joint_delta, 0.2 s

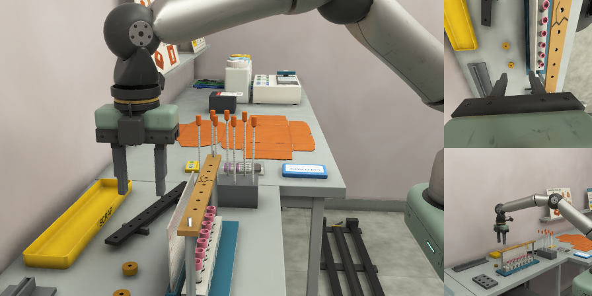R joints -15 46 20 61 -15 76 -57, 632 274 184, 0 0 -100, -100 0 0, 46. Torso joints 533. Camera 451 895 442, 9 -95 -30, -100 -9 0

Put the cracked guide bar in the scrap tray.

R539421508625514457492500
